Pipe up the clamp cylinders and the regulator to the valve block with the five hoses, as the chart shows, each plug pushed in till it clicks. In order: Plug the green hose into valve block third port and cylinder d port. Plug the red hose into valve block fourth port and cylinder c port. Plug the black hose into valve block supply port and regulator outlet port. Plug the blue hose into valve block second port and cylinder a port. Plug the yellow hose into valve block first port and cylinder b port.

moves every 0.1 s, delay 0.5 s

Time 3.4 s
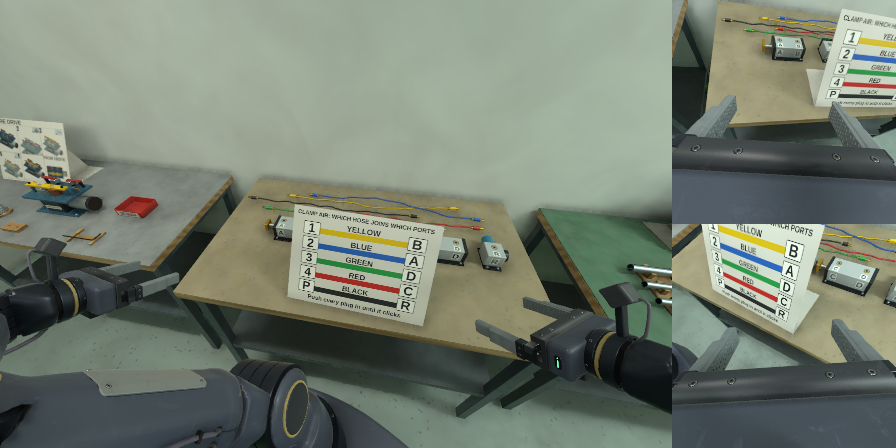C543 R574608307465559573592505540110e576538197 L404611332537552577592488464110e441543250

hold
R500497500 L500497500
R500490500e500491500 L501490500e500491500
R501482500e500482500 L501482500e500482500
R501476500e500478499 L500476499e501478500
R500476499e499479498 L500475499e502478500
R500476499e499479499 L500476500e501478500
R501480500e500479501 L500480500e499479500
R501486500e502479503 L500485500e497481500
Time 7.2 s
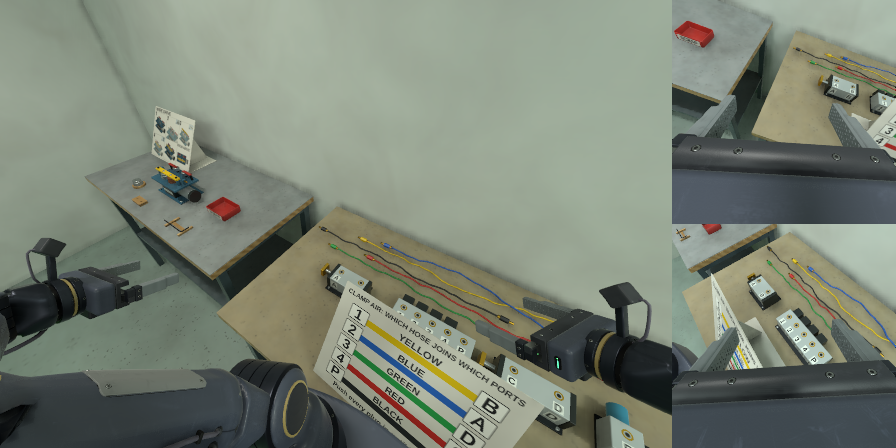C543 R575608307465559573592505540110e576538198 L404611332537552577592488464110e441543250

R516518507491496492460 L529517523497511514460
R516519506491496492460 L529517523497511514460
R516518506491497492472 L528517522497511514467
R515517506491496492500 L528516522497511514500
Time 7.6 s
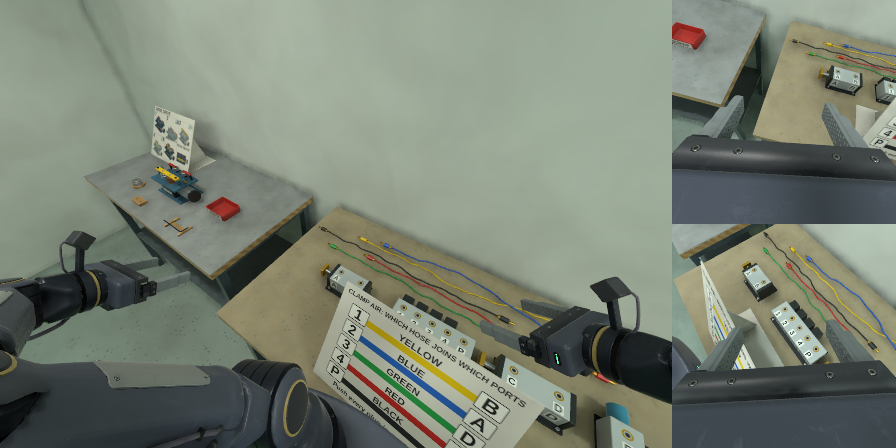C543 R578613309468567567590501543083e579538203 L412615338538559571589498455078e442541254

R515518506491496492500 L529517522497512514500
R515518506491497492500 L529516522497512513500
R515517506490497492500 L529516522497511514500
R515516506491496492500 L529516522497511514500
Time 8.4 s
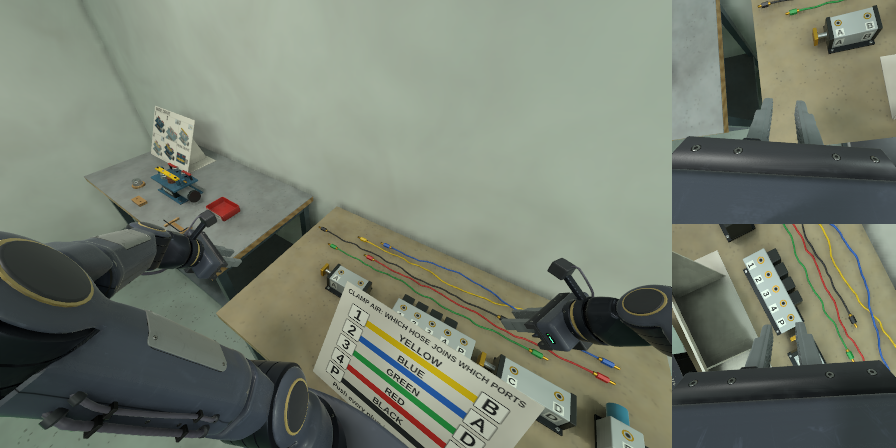C543 R592629315480589541584494554026e585540224 L437631359530580552563525426026e444538270

R515516506491496492500 L528515521497512514500
R514516506491496492500 L528515521497511514500
R515516506491496492500 L528515522497511513500
R515516506491496492500 L528515522497511513500
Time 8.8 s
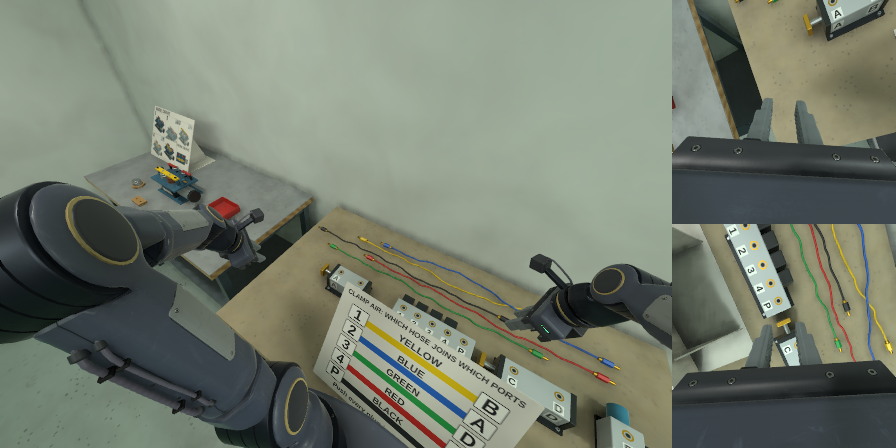C543 R599637318489596527580492559026e586542236 L449638369520588543543532415026e446537283

R515517505491497492500 L527516522498511514500
R515517505492497492500 L526516521498511514500
R516517505491496492500 L527517522497512514500
R516518506491496492500 L527517523497512514500
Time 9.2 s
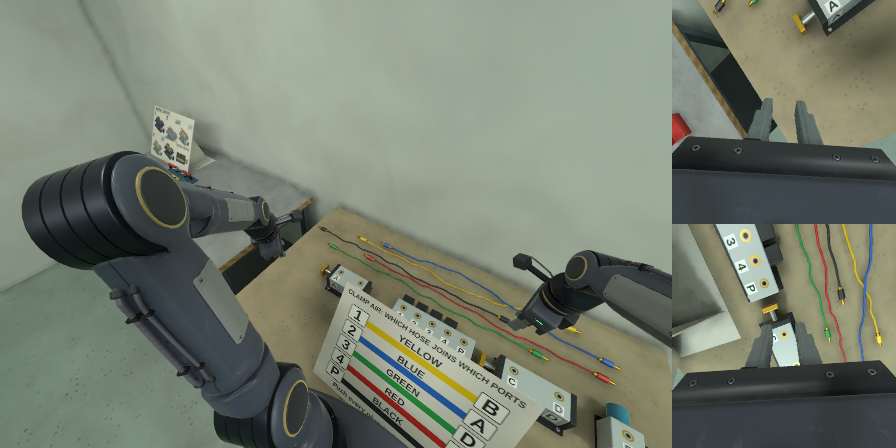C543 R605644321500599513575492565026e585546249 L462645379508593536520533408026e450539299

R517519505491496492500 L526518523497511514500
R517520504491496492500 L525518523497511513500
R518521504492496492500 L525519524497511513500
R519522504492496492500 L525522525497512514500
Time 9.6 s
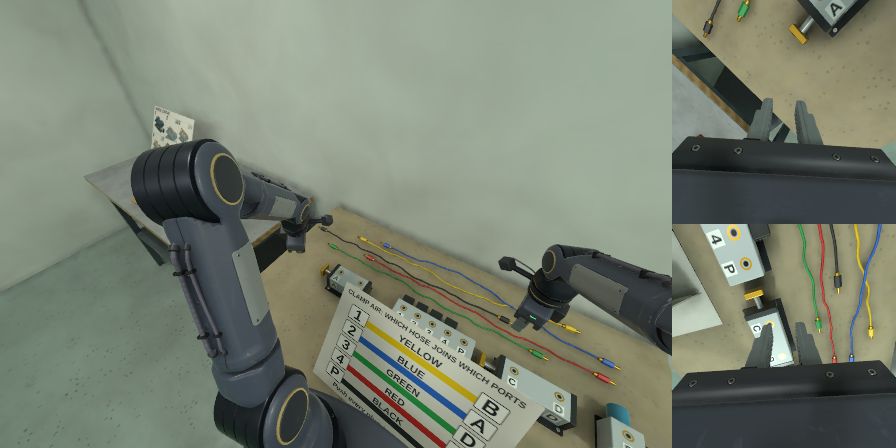C543 R612652324511599500570492571026e584552261 L474653389494595531496531405026e461544315

R520524504491497492500 L524524525497512514500
R520526503491497491500 L523524526498512514500
R520525502491496492500 L522524526498511513500
R519524502492496492500 L521524525497511513500
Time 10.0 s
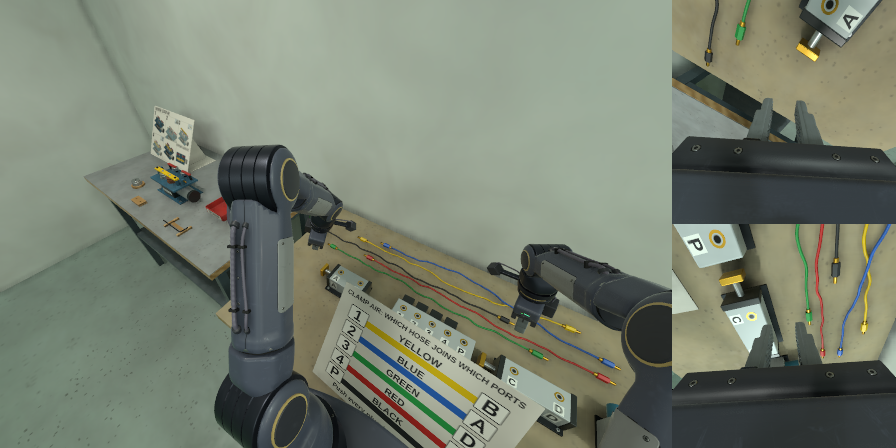C543 R620661326523596487565494576026e582561272 L485661400479594528475523406026e476553329

R518523502493497493500 L520522523498510512500
R514518502494497494500 L515517518499508509500
R509511500496498496500 L509510511499505506500
R504505499 L504504504
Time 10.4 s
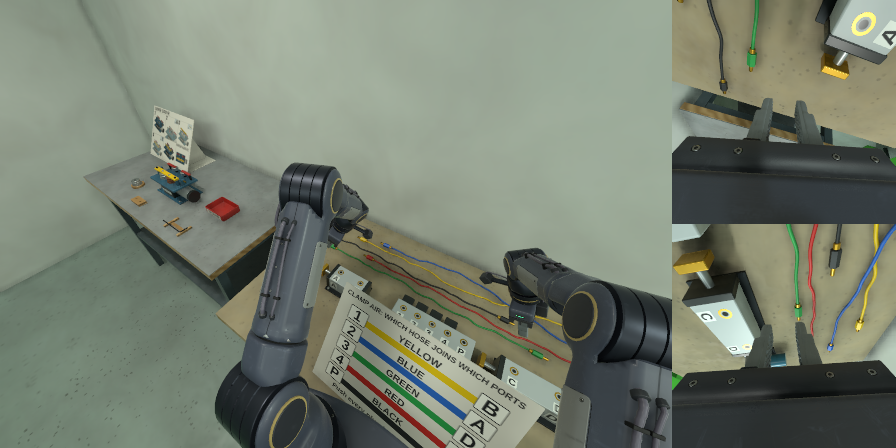C543 R628673328536590475561498580026e581575283 L495673412465589529455511412026e492569340

L501501500
hold
hold
hold
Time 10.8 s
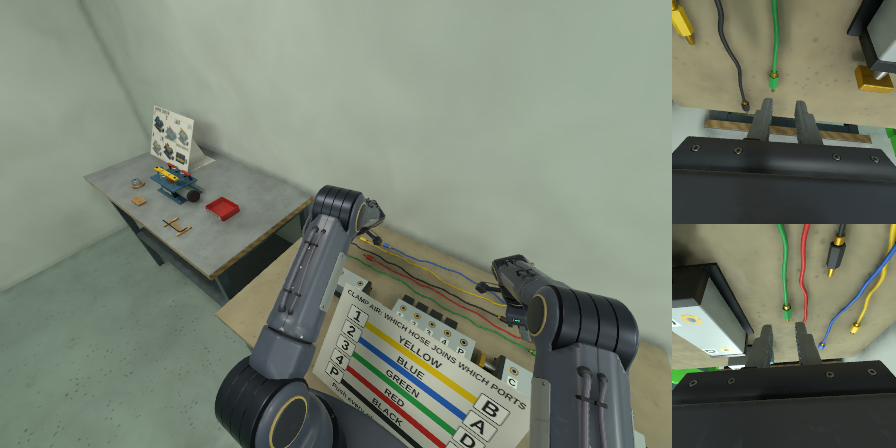C543 R635681329545584469557500582026e580586289 L502681420455584530443500418026e501583345

hold
L500498498
R500498498 L499497498
hold
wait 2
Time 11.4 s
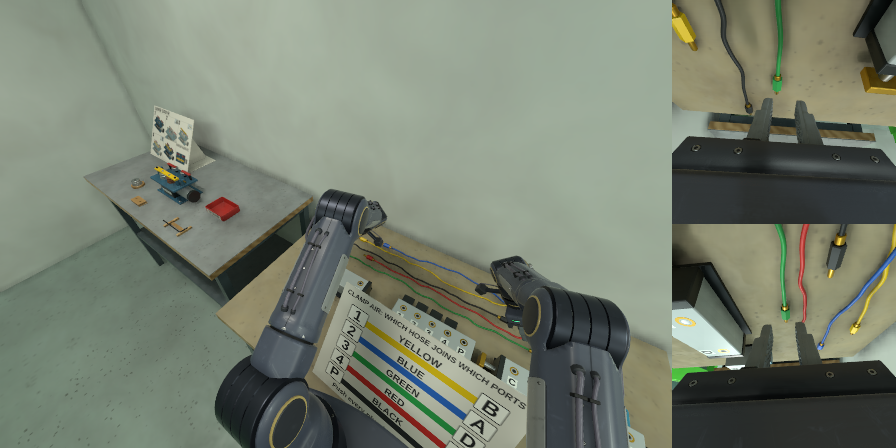C543 R635681329545584469557500582026e580586290 L502681420455584531443500418026e502584346

R504506496 L499505502500501500500
R510514493 L498511505
R515521490 L495519509
R518524489500501500500 L493524512
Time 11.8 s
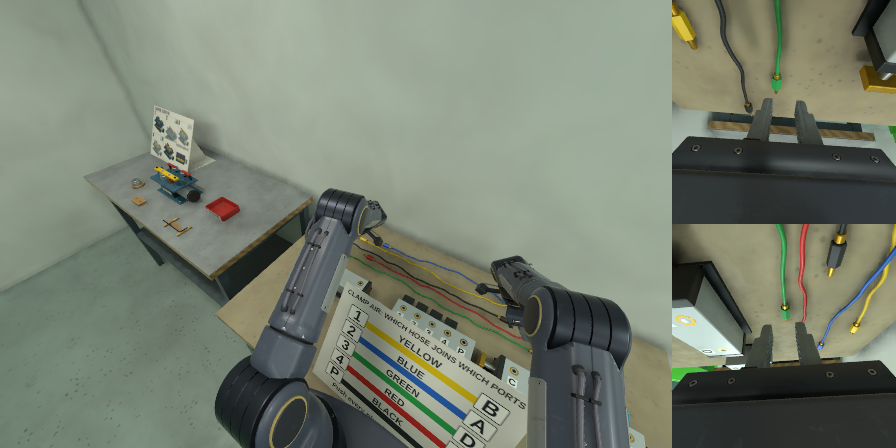C543 R635681329545584469557500582026e580586290 L502681420455584531443500418026e501583345

R516524489 L492525511
R513520491 L492521509501501500500
R510516492 L491517506
R507512494 L492512504
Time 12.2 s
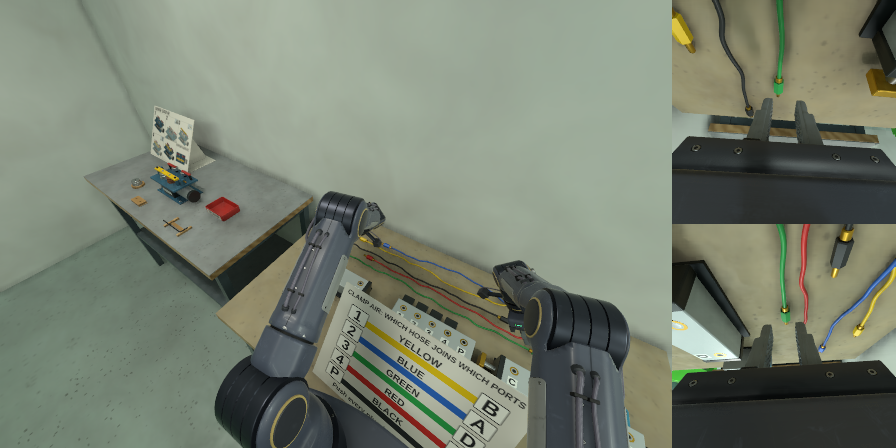C543 R639687327545584469557500582026e583590290 L501686423456584531443500418026e501588348

R503507495 L495506502
L499502500
hold
R501500499500500500474 L500499499500500500474
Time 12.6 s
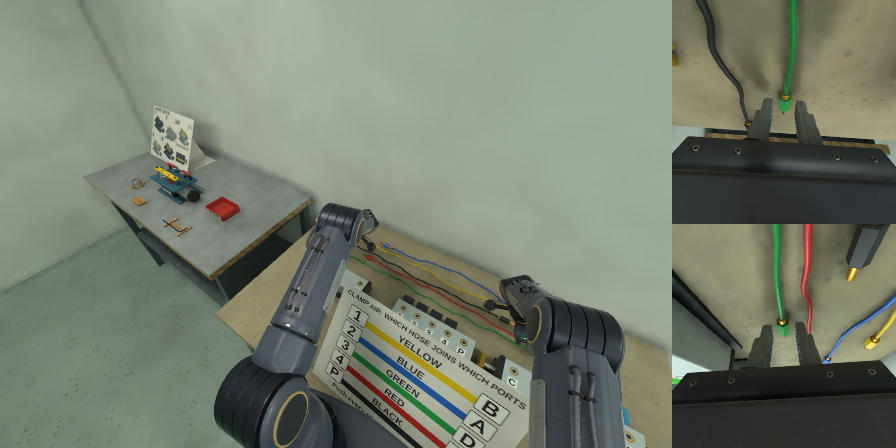C543 R645696323544584468558500582026e587596290 L497696427456584531442500418026e501598351

hold
hold
hold
hold
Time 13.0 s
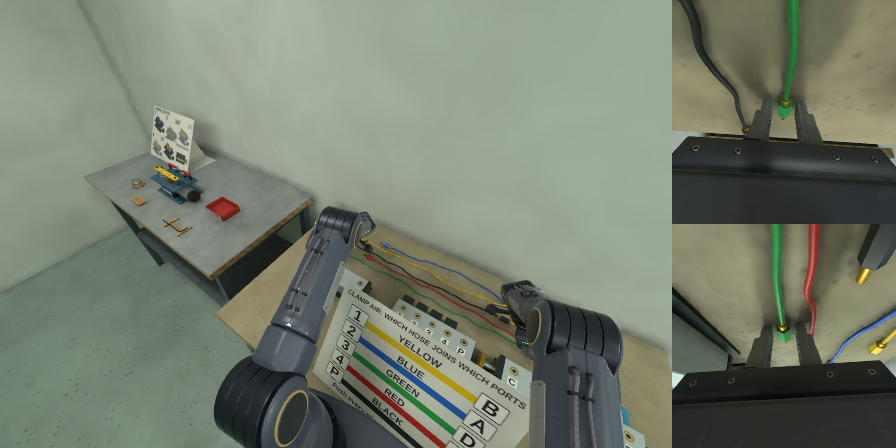C543 R646698323544584468558500582026e587597291 L496698428456584532442500419026e500600352

hold
R499498498 L500498499
R499491499 L500491498
R499482500501500501500e503487494 L501482498500500499500
R495472503505499504500e506474488 L505471496498502495500
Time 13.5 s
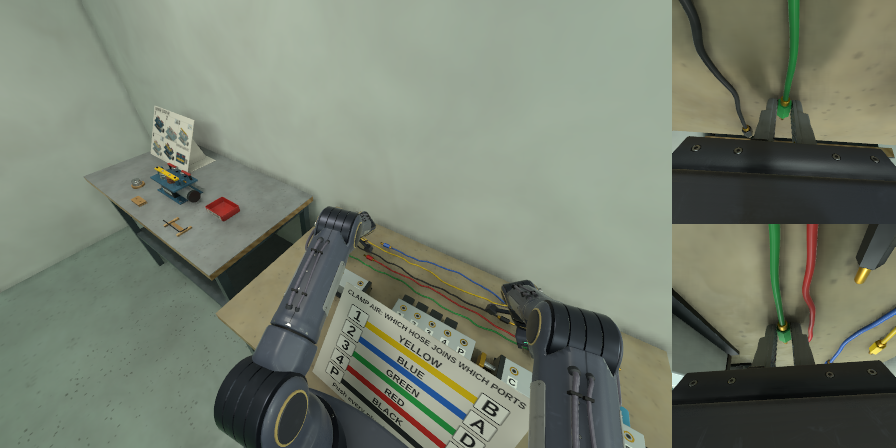C543 R646698323544584468558500582016e587598291 L496698428456584532442500419015e500600352

R492465505508497507500 L510464492496503490500
R492463503510496509500 L514463487495503487500
R494467499511496510500 L516468484494503486500
R499471495512496511500 L519471480493504486500
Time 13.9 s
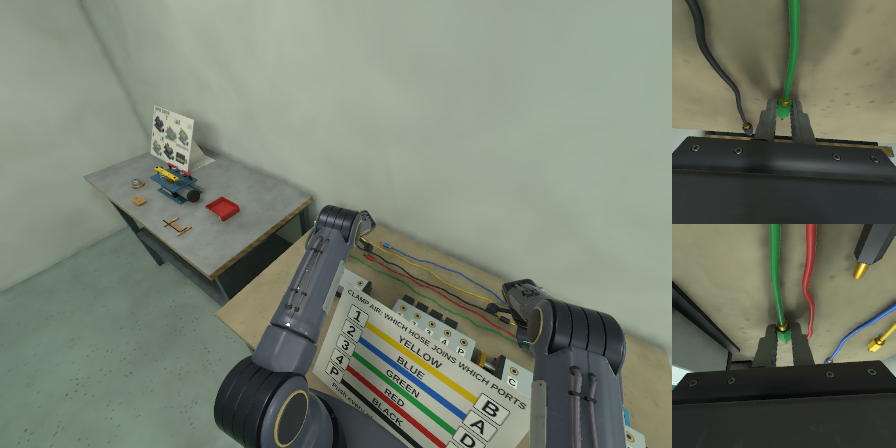C543 R646694323544584469558500582016e587594289 L496694428456584532442500419015e500597351

R501475491513497511500 L520474477493504486500
R502479489512497510500 L520479477494504486500
R502481490510496509500 L519481478495503487500
R502486492507497507500 L513485483496502490500
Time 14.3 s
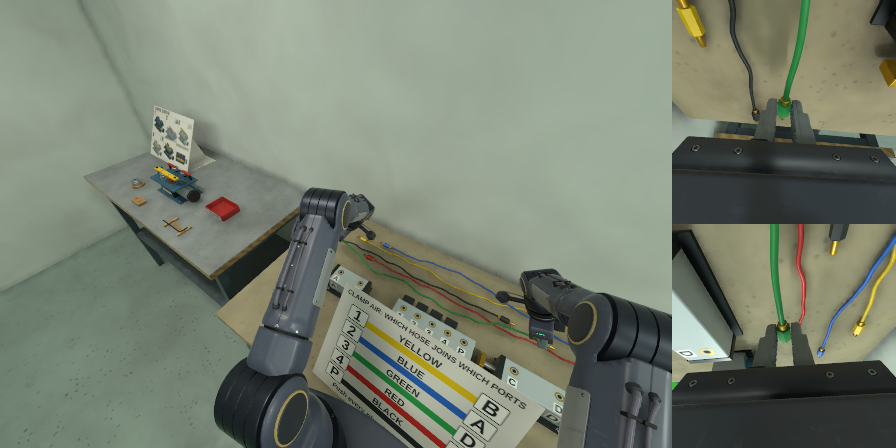C543 R643679324534592483553495584016e591577280 L502679424473592527439505421015e491581348

R501491494505499505500 L508490488497502494500
R500495497 L504495494498501497500
hold
L500499499
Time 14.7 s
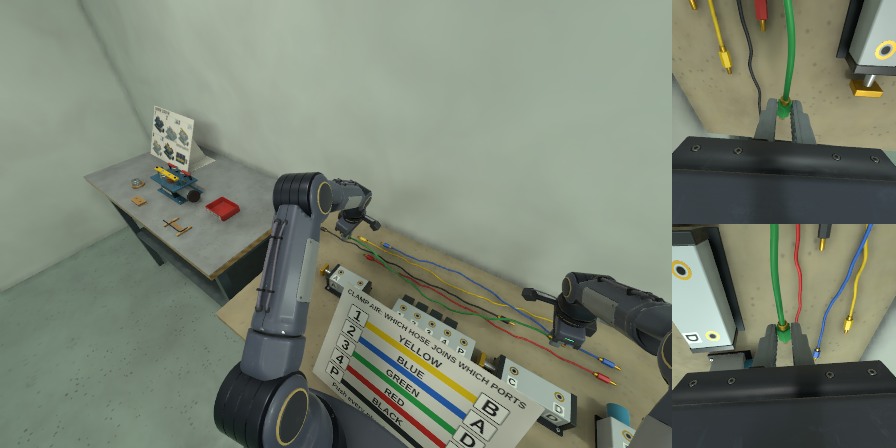C543 R643670321520598502550488586016e599566265 L511670415494598520436512424015e482571344

hold
hold
hold
R499500499
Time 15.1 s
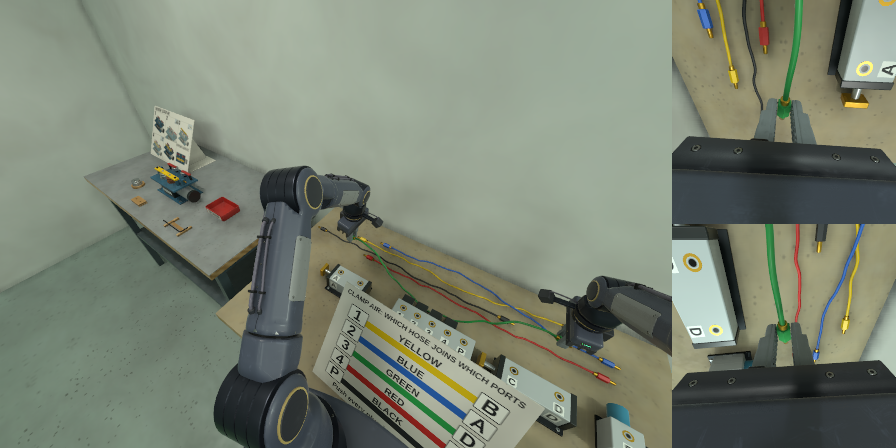C543 R644667319516599506550487586016e601564260 L513667412500599517435513425015e479569343

hold
hold
hold
R500495496502499502500 L504495494499501497500
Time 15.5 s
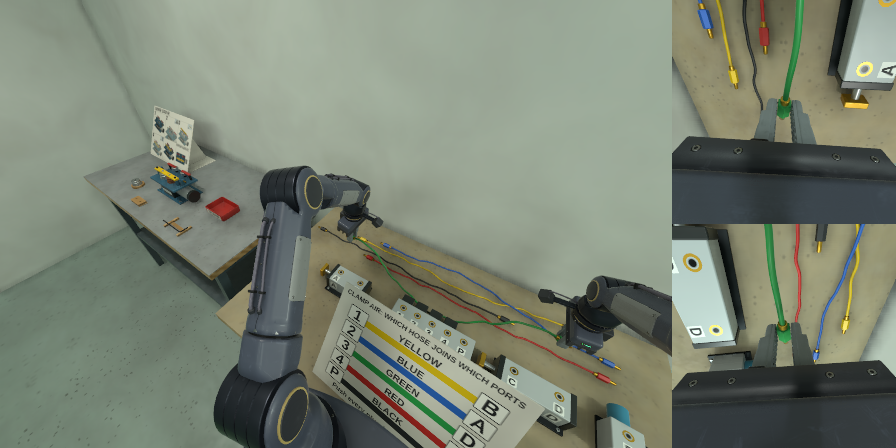C543 R644667319516599506550487586016e601564260 L513667412500599517435513425015e479569343

R501490492505498505500 L509490487498502493500e488495498
R503484488509497507500 L515484479496503490500e482491495
R504479485511496509500 L520479473495504487500
R505476483512496511500 L523476470494504485500
R504476483513496512500 L524476469493504484500
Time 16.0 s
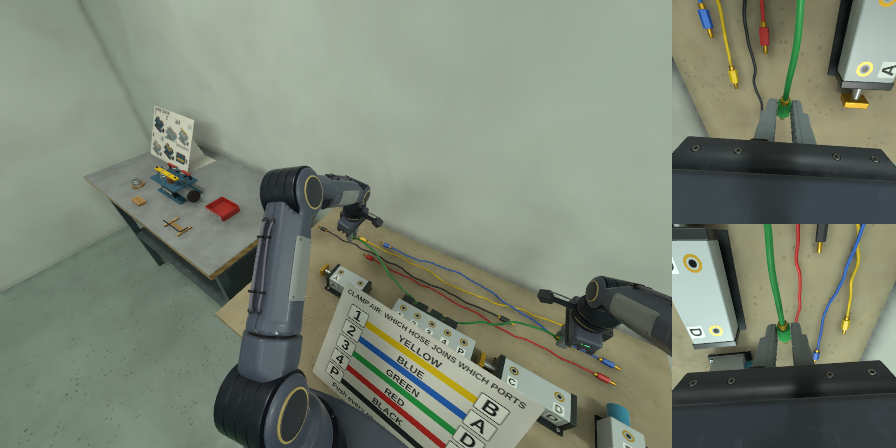C543 R644667319515599507549486586016e602564259 L514667411502599516435514425015e478568343

R504475483513495512500 L525475468492504483500
R504475483513495512500 L524475468493505484500
R503475482513496512500 L524475467493505484500
R502476481513495512500 L524476465492505484500
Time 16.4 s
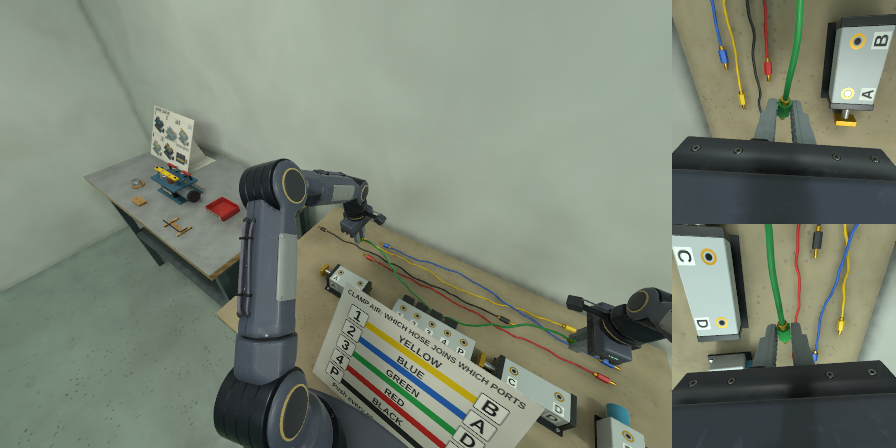C543 R646658312499597525547479586016e608560244 L523657399524597508435522428015e470563339

R500479480512494512500 L524478463492506484500
R498481479512494512500 L524481461492507484500
R495485478511494512500 L524485457492508485500e486505501
R492490477510493512500 L523490454492509487500e488507504
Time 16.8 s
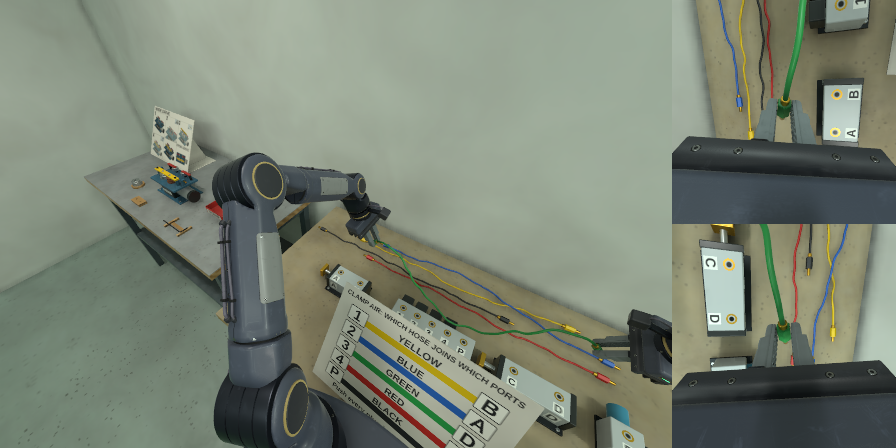C543 R647648306483590540546471584016e613559228 L533648387544590497436529429015e461559335

R488498477509491511500 L522498452492509489500
R485505478506491511500 L522505452492510491500
R483513485502492511500e514518495 L523513457491511495500
R484520492498492512500 L526520462489511498500
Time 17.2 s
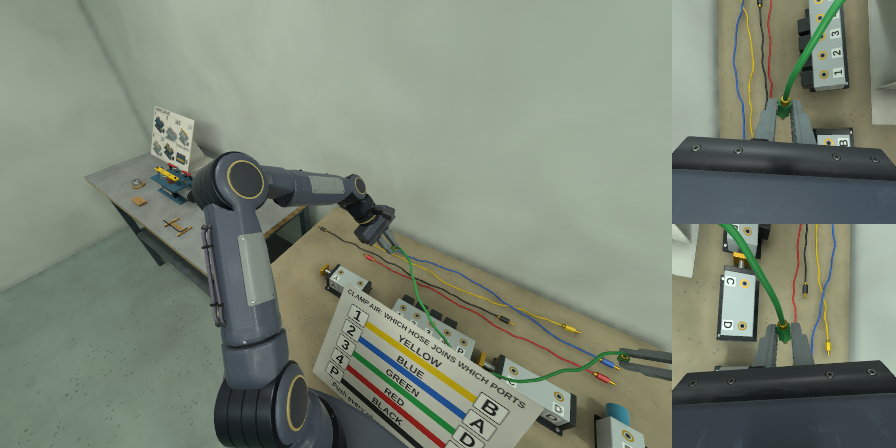C543 R647640297464577553544464582016e616561218 L544640370562577482436536432015e455559334

R487525500495493512500 L528527472487510502500
R490528507492494511500 L528530481486508505500
R492530512490495510500 L525531487486507507500
R493533513489495509500 L522531491487506507500
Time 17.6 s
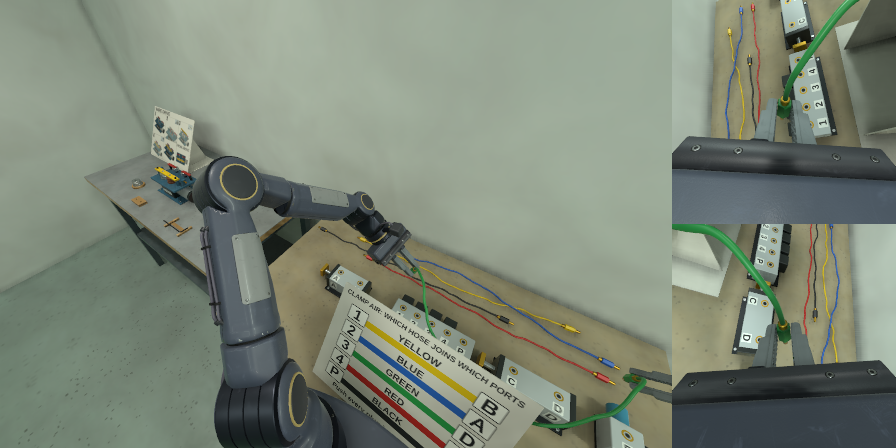C543 R641642289445564554540463584016e621567213 L554642350567565463431536437015e456564339

R495534510489497509500 L516533495489504507500
R497535507490498508500 L510534498491502507500
R498528504492499505500 L504527499493501505500
R498520502495500503500 L500519500495500503500e508522505
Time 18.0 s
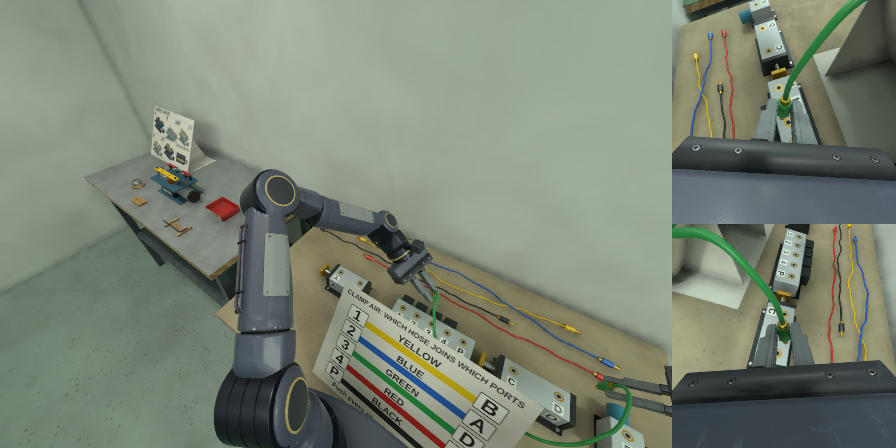C543 R636655291430558541536480591016e628580221 L567655340557558442421518441015e471579350

R499510500 L498510500
hold
R500498499500500500500
hold
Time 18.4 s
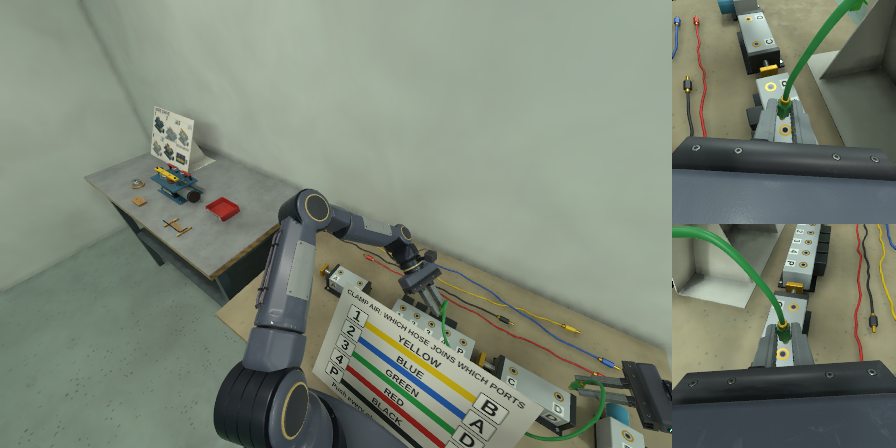C543 R635669295422554530534498594016e632594232 L572669339548554431417502444015e483593354

hold
hold
hold
R498499500 L499499500
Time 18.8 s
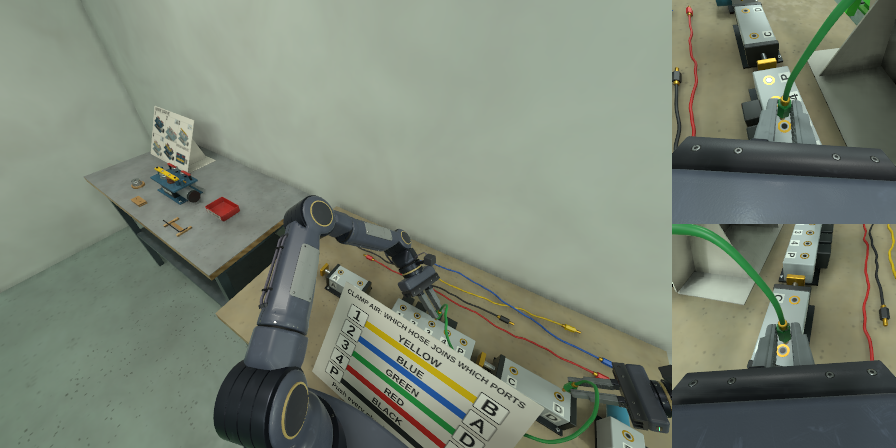C543 R635672295421554529535500594016e633597233 L572672339548553430418500443015e484596355

R498498501
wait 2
R499499499 L499499500
hold
R499502498 L498502499
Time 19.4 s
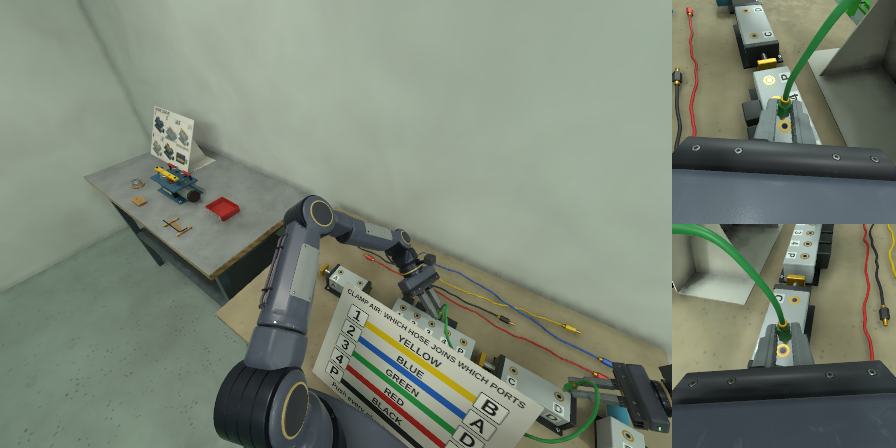C543 R635671295421554529535500594016e633597233 L572672339548553430418500443015e484596355

R499506496499500501500 L496506498
R499508495 L496508498499500500500
R500508495500500501500 L496508499
R500508496 L497507499
R499508498 L498508499
R499509499 L499509500
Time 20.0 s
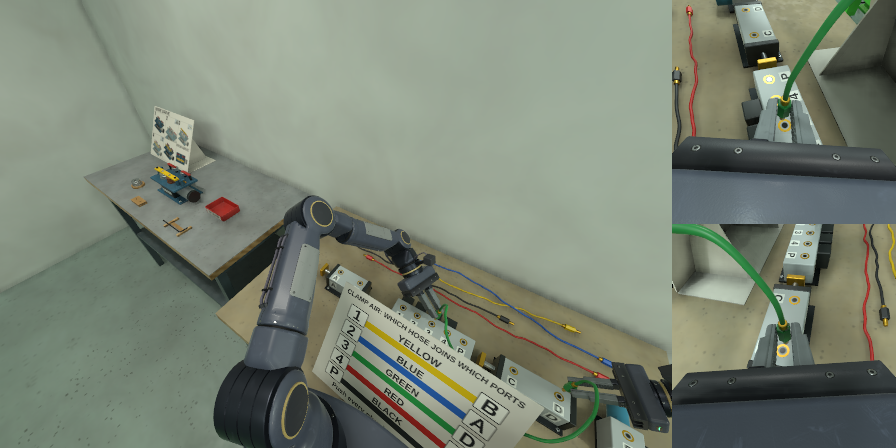C543 R635673294421554529534501594016e633598233 L571673339548553430418500443015e483596356

R499511500 L499511500
R499509500 L499509500
L499505500
R499502499
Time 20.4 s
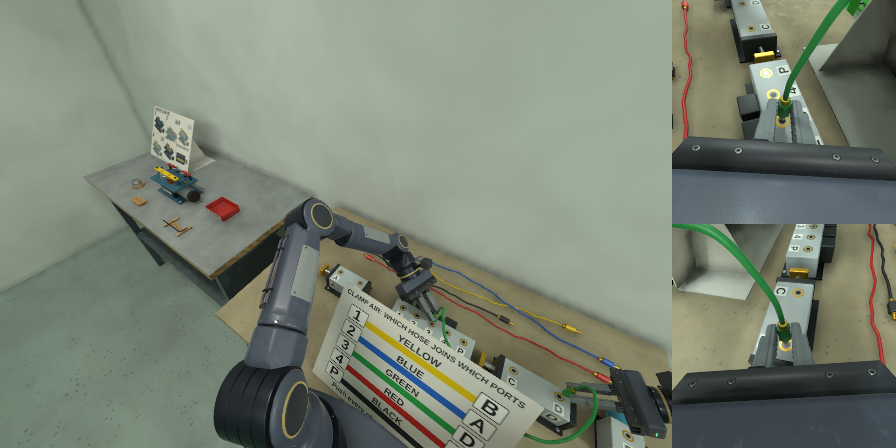C543 R636676293420553529534501594016e634601233 L571676339548553430418500443015e483599356

hold
hold
R499504499 L499504500
R499508499 L499508500
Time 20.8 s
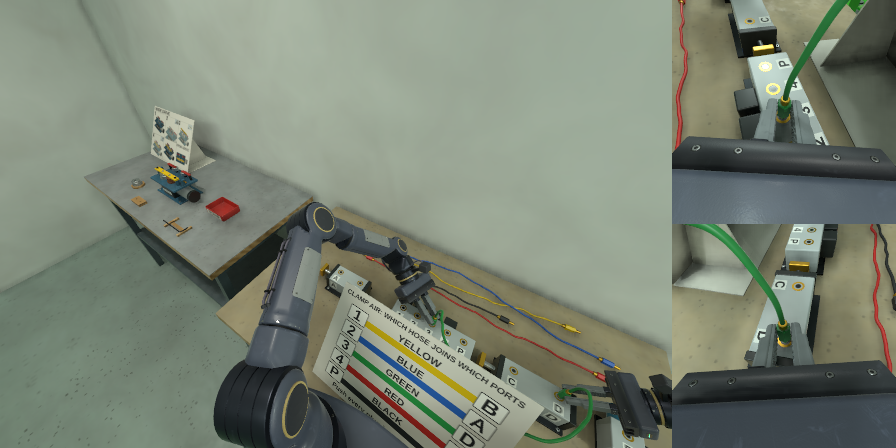C543 R636680293420552529534501594016e634604234 L571680339548552430418499443015e484602357

R499511499 L499511500
R499513499 L499513500
L499510500
L499509500
R499504499 L499504500
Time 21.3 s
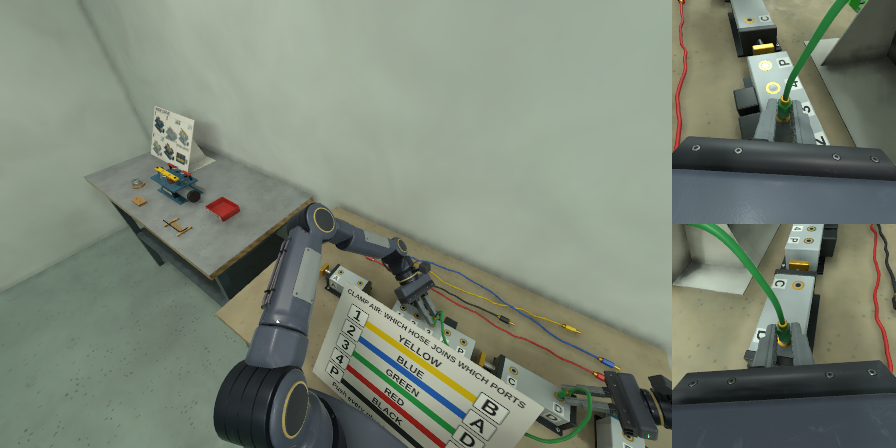C543 R636681293420552529534500594016e635605235 L571680339548552429418500443015e485603357

R499499499 L499499500
R499497499 L499498500
R499497499499500499500 L499497500501500501500
hold
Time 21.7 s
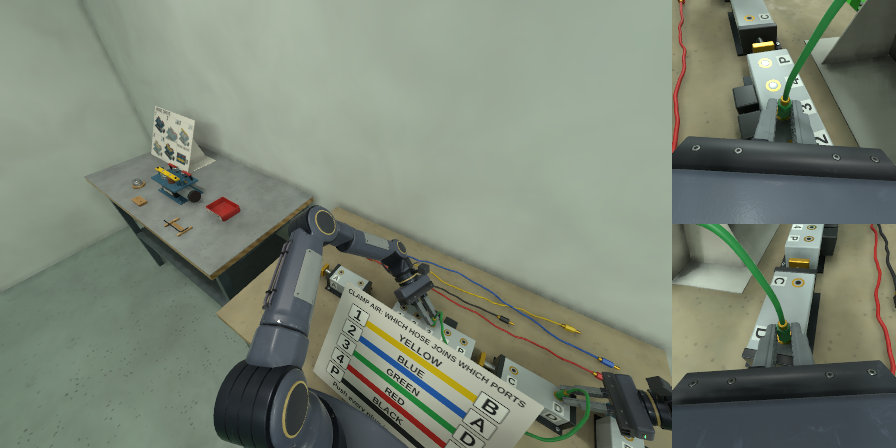C543 R636682294419551529534500594016e635607236 L571682340549551429418500443015e486604358

hold
R499497499500500500514 L498497500500500500515
R499497499500500500510 L498497500500500500510
hold
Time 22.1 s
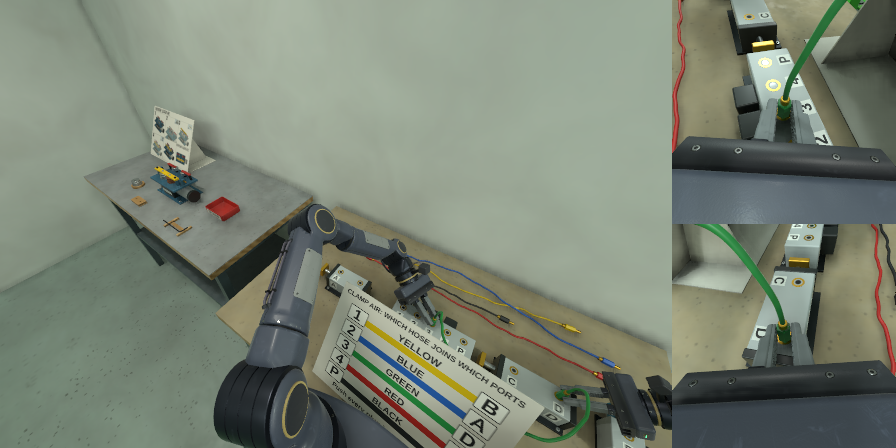C543 R635681293420553529535501594016e634604234 L571681339548552429418499443015e485602357

hold
hold
hold
R503498498500500499500 L497498503501500500500
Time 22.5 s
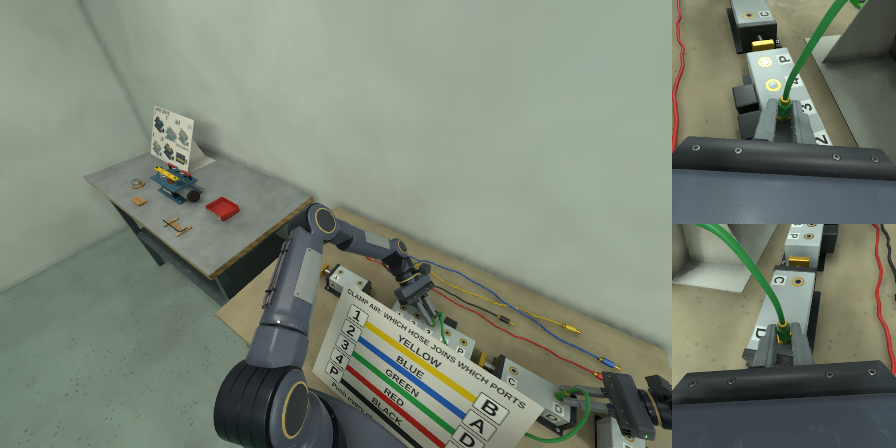C543 R635682293420553529535501594016e634604234 L570682339547553430418499443015e485602356

R510492495499500497500 L493492509503500501500
R518487494497500494500 L488487517505499503500
R524484496496500490500 L485484523507499506500
R524485499494501487500 L485486525509499508500
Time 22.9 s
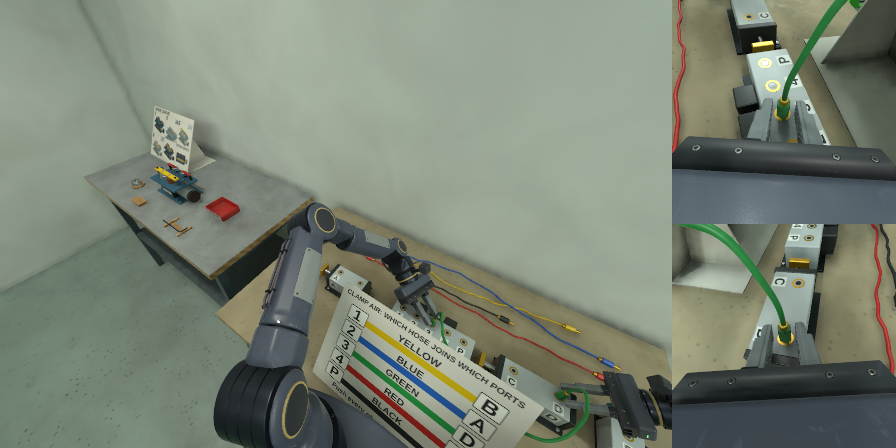C543 R636681293420553529535501594026e634604234 L570681339547553430418499443025e485602357

R520489504493502485500 L488490524510499508500
R514495508493502485500 L491495522509498509500
R510497510493502487500 L492497522510497511500
R508498509493502488500 L492498523512497512500e511486492
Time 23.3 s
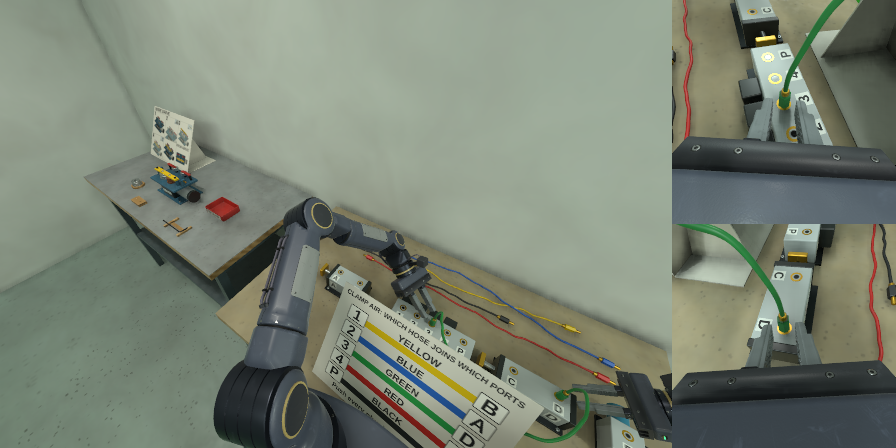C543 R643676291425561527535502594026e633600235 L566676346545560434418499442025e483595355

R508498508494502488500 L492498524513497512500
R508498509494502486500 L492498525513497512500
R509499510493502485500 L491499524513497512500
R511500510492502484500 L491500525513497512500
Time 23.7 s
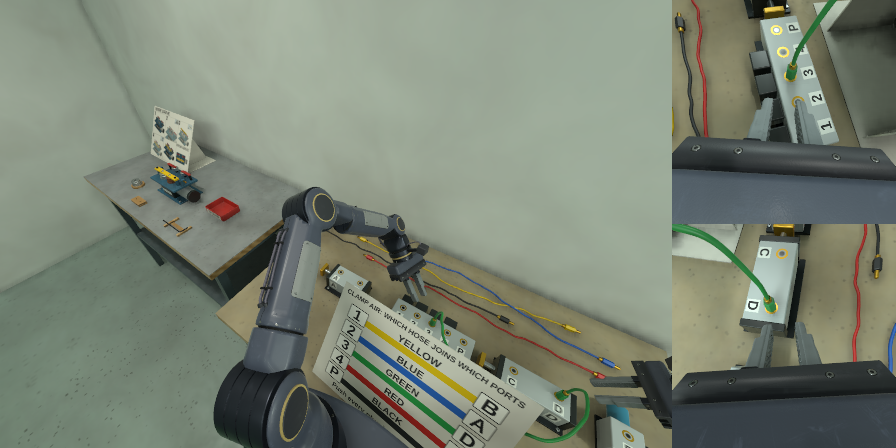C543 R651673295441578521538504592026e630592239 L562673357537575446420496440025e486586352

R511500510491502484500 L490501525513497513500
R510501510492502484500 L490502523513497513500
R510502510492503484500 L490502523513497512500
R511503508492503484500 L489503523513497512500
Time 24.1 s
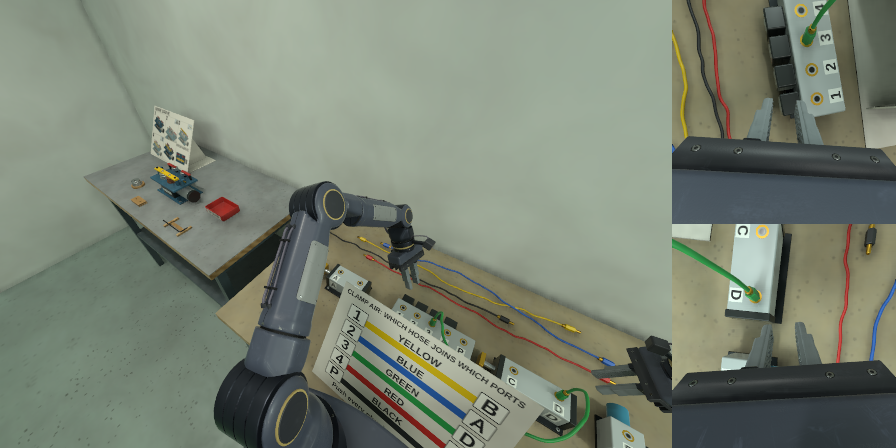C543 R655673299458590514542505591026e626585244 L559673368524590463424494435025e491580348

R510504509492502484500 L489504524513497513500
R510504509492502484500 L489505523513497513500
R510505508491502484500e487505523 L489506523513497513500
R509506507491502484500 L488506522513497512500
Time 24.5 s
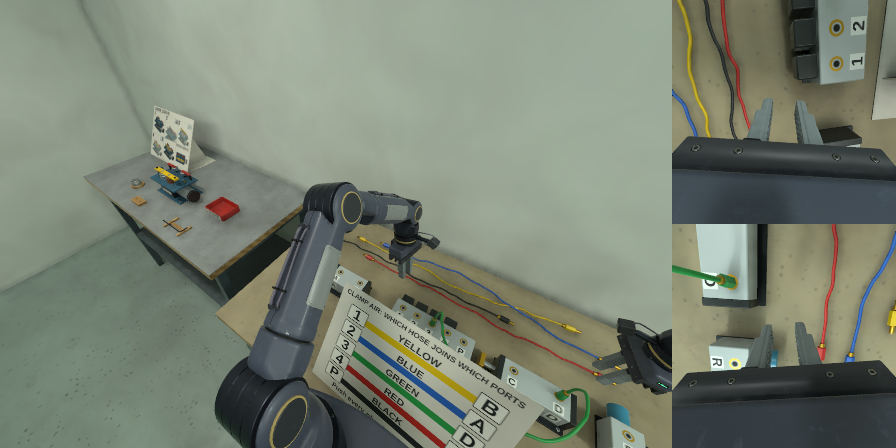C543 R661674304485599502547506588026e620581252 L554674380505599484430493429025e499577344

R509506507492503483500 L488506522514497512500
R509505508492503483500 L488506522514497512500
R509506508492502484500 L488506522513497513500
R509505508492502484500 L488505521513497513500
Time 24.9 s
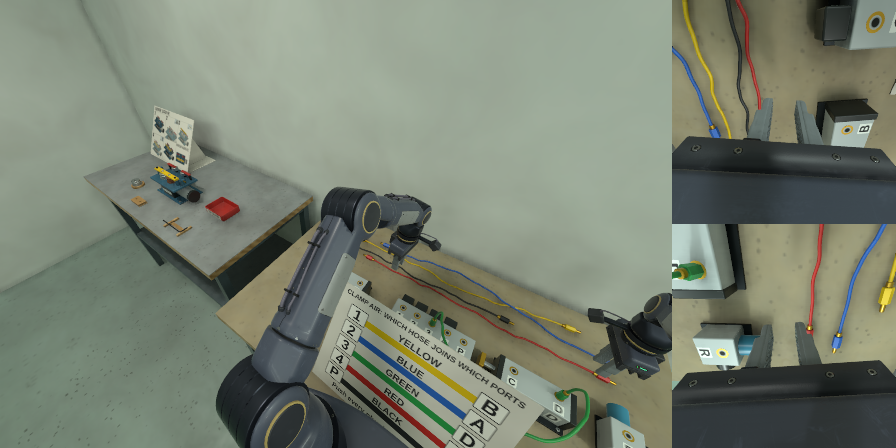C543 R665677308508599489551506586026e614581262 L549677390486599503434493425025e508579340

R508505507492502485500 L490504519512497512500
R506503505494501488500 L491503516510498509500
R505502503496501491500 L494502511507498506500
R503500502497501494500 L496500506505499504500
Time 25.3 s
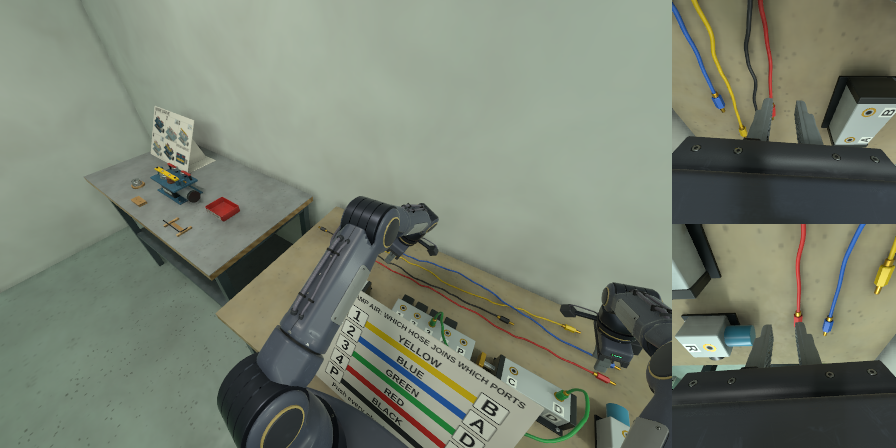C543 R669679311528593478555503583026e607586273 L545679399470593519438496421025e517585337

R500500500
hold
hold
hold
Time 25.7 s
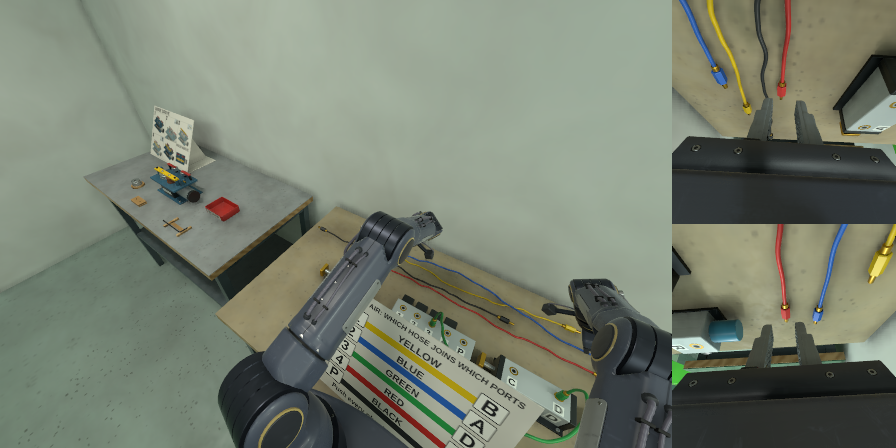C543 R673681313544584468558500582026e601593281 L542681407456584531442499419025e524593335

hold
L499500499
hold
L498500499
hold
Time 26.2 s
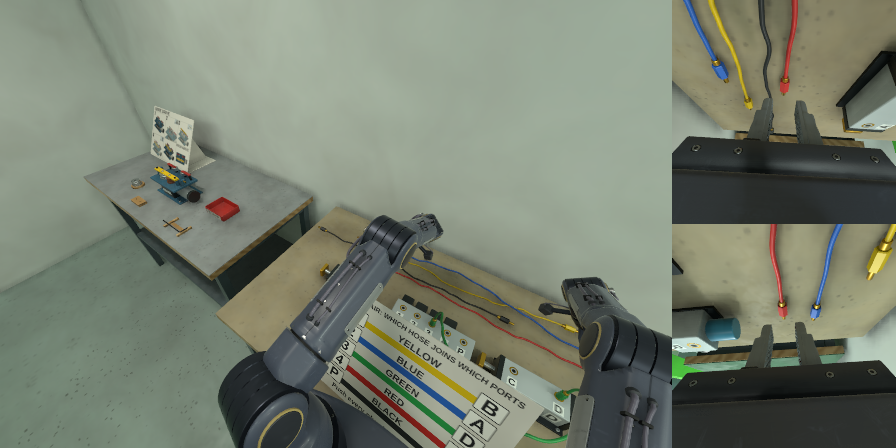C543 R673681314546583467558500582026e600594282 L541681407454583532442500419025e524593335

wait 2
R502506497500500499500 L496506502501500501500
R506513494 L492513504
R510520491499500498500 L488520507501500502500
R512523488498500497500 L486523509502500503500
R511523489 L486524508502500502500
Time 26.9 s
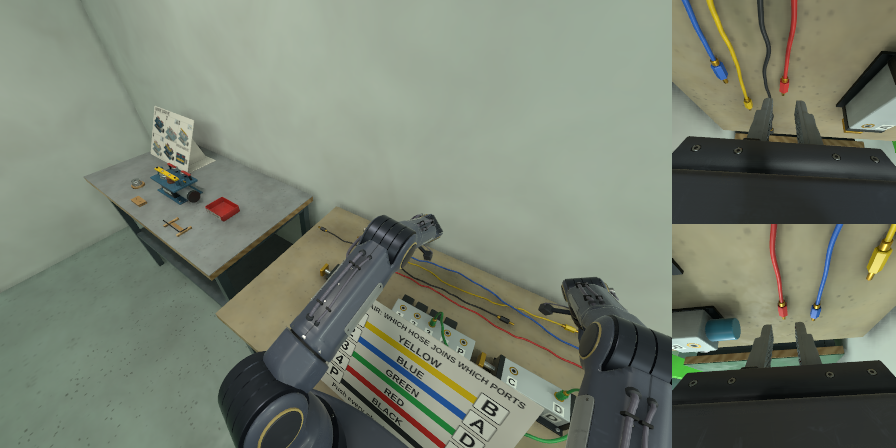C543 R673681314546583467558500582026e600594282 L541681407454583532442500419025e524593335

R511520490500500499500 L487520507
R509516491500500499500 L489516506
R507511494 L492511505
R504505497 L495505502
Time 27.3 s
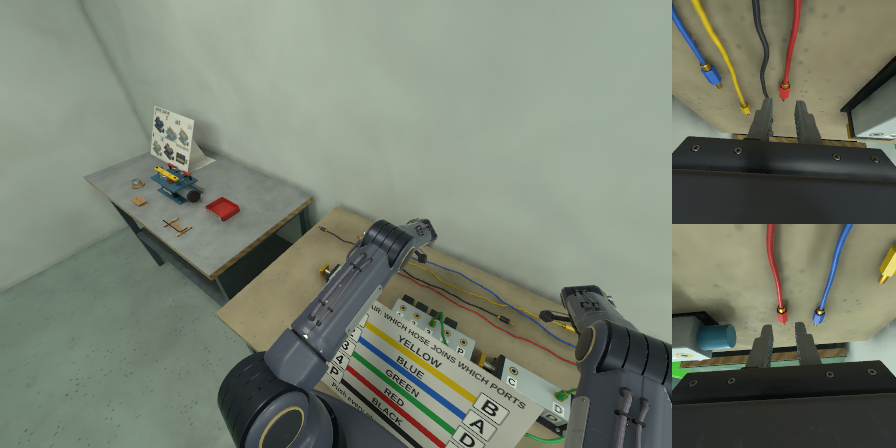C543 R677690310548581465558500581026e602601282 L536690410451581534442499419025e525600337

R500501498 L498501500
L498501499
R499500499500500500475 L498501499500500500474
hold
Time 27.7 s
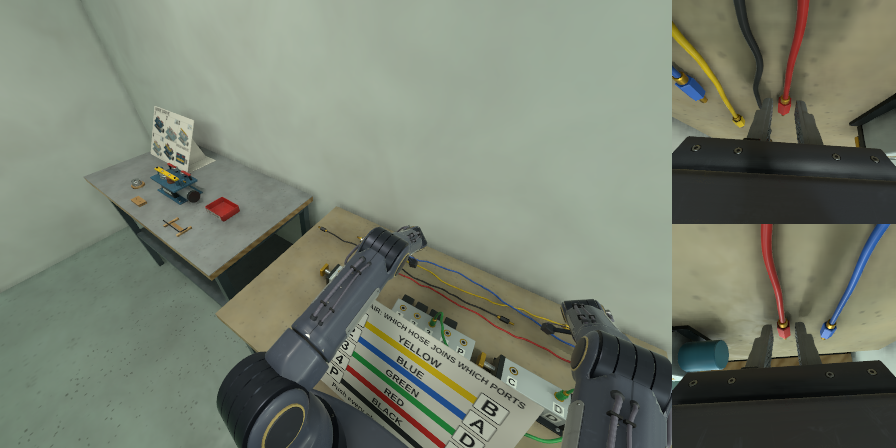C543 R682697307549580465558500581026e605607281 L532697414451580535442500419025e523606340

hold
hold
hold
hold
R500499499 L499500499
